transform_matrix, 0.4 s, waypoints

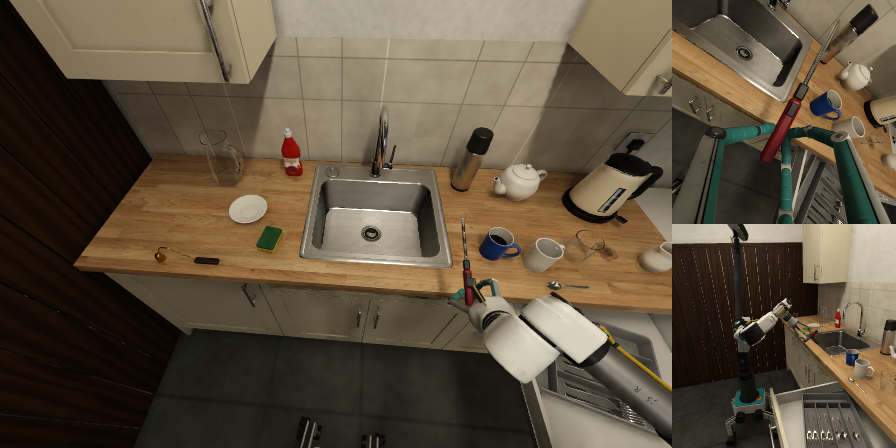R 541 -277 1082, 69 -8 -72, 8 -98 18, 12, tips 0 -21 199, 5 6 197, -5 7 196. Base. Head 11 52. Camera 164 -5 1767, 61 13 -78, 20 -98 -1
matrix: 0.720 0.076 0.689 0.541 0.177 -0.981 -0.077 -0.277 0.671 0.177 -0.720 1.082; gripper: 0.012; thumb: 0.000 -0.021 0.199; index: 0.005 0.006 0.197; middle: -0.005 0.007 0.196
base: 0.000 0.000 0.000
head: 0.200 0.901

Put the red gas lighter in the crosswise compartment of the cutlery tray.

matrix: 0.721 0.077 0.689 0.542 0.189 -0.978 -0.088 -0.263 0.667 0.193 -0.719 1.085; thumb: 0.000 0.008 0.189; index: 0.000 -0.015 0.190; middle: 0.003 -0.015 0.189
base: -0.007 -0.024 -0.056
